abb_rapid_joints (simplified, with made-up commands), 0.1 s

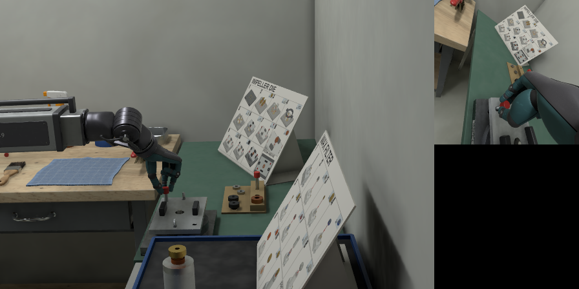R joints 34 90 32 30 -66 -60, 579 -248 1002, 3 -5 -100, 95 31 1, 9, tips 15 34 122, 24 55 121, 5 60 123, -8 29 64, -17 31 56. Torso joints 700. Base. Camera -135 -1651 1573, 51 81 -28, 84 -54 -4
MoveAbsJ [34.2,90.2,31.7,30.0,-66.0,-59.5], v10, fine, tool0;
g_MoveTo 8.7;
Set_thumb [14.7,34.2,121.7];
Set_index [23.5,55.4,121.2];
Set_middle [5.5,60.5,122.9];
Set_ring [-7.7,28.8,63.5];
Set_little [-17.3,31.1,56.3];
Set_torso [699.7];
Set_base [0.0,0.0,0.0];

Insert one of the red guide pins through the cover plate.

MoveAbsJ [34.3,89.5,31.6,30.3,-65.5,-60.0], v40, fine, tool0;
g_MoveTo 0.0;
Set_thumb [14.2,43.4,118.6];
Set_index [22.7,52.3,120.2];
Set_middle [5.5,52.6,120.1];
Set_ring [-7.9,29.1,62.4];
Set_little [-16.8,31.1,56.9];
Set_base [-0.1,0.1,0.0];
